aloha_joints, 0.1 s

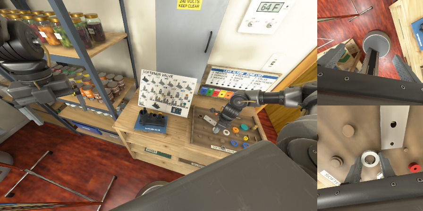R joints 86 78 -124 108 -54 -12 82, 334 -532 866, 0 0 -100, 56 -83 0, 38. L joints 150 13 -139 116 -46 46 -165, 435 196 1245, -10 11 -99, 25 -96 -13, 110. Torso joints 830. Head -20 48. Camera 124 -27 1524, 63 -23 -74, -34 -94 0
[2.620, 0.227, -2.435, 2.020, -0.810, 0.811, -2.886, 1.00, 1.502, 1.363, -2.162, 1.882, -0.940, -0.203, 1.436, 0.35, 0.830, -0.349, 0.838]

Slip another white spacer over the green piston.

[2.621, 0.228, -2.435, 2.021, -0.810, 0.810, -2.886, 1.00, 1.542, 1.387, -2.138, 1.918, -1.005, -0.198, 1.454, 0.30, 0.830, -0.349, 0.838]
